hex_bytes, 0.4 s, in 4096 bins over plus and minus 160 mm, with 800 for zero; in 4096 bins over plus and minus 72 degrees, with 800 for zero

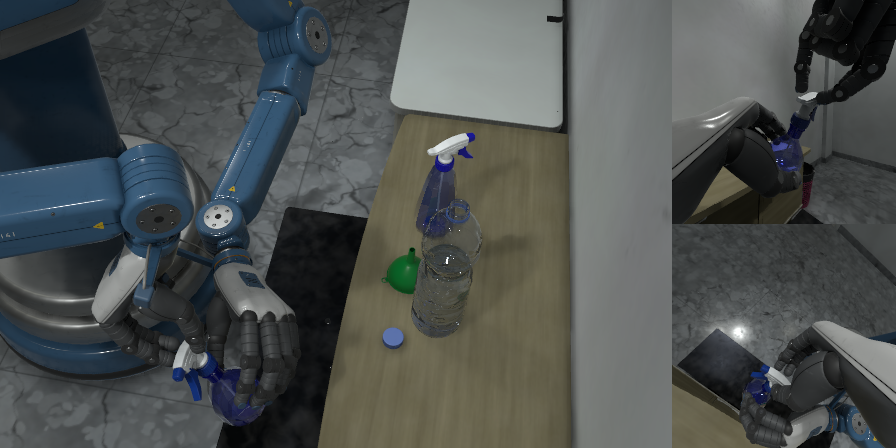R -209 900 493, 43 90 -11, -90 44 6, 25, tips 21 43 177, 34 89 178, 8 90 178, -14 57 93, -30 55 84. L -152 1025 487, -12 50 -86, -64 62 46, 66, tips 21 -22 177, 30 -107 178, 6 -111 178, -18 -106 173, -39 -106 155. Camera 1151, 0 79 61, 100 0 0

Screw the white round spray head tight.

7FF8098587F7805854E7680283E8008027FF7F78007A67FC800800800800800800800800800800800800A00800800800800800800800800800800800800800800800
